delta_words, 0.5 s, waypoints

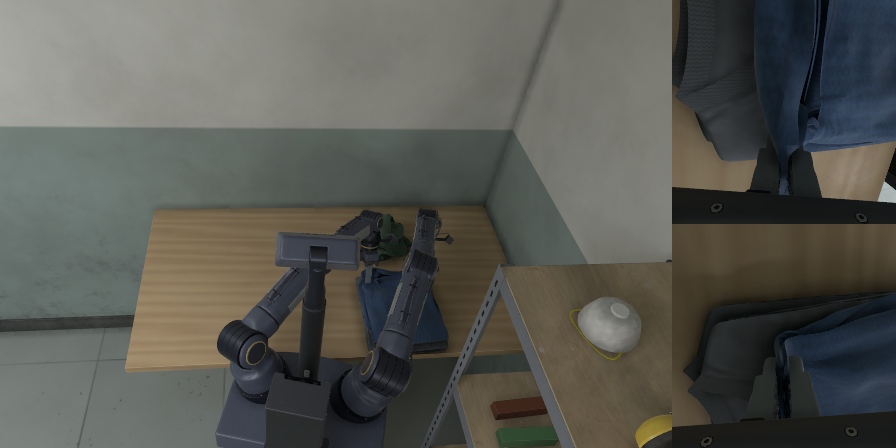R 435 1522 1321, 4 93 -38, 11 -38 -92, 8. L 235 1523 1295, 5 92 -38, 12 -38 -92, 6. Base. Camera 1603, 6 70 72, 100 -8 0

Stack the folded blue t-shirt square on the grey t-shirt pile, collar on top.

R left 2 down 9 away 9 tipaway 1 close 4 L left 2 down 9 away 11 tipaway 2 close 1 B500500500
